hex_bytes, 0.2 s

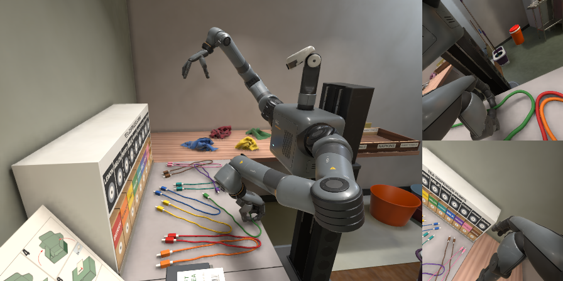R -77 64 1198, 0 100 1, -99 0 -12, 96, tips 17 -13 122, 29 106 123, 6 107 125, -18 107 121. L 160 558 689, 1 100 1, -92 1 -39, 0, tips 18 -33 107, 24 -50 109, 6 -44 65, -13 -42 58. Base. Camera 567, 0 33 94, 100 -1 0

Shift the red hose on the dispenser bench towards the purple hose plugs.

800800800800800800000800800800800800800800800800800800800800800800800800800F097F387681F80D72582680080D84F80081984F800800800
